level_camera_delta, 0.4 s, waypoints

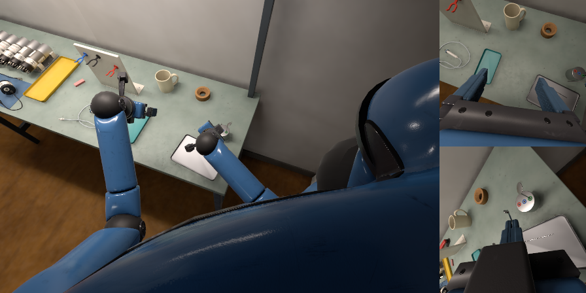R -25 751 446, 5 75 66, 62 49 -61, 1. L -285 620 456, -1 82 57, 98 13 -16, 94. Camera 900, 0 90 44, 100 0 0

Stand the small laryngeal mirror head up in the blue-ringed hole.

R523501531501487450499 L500500500
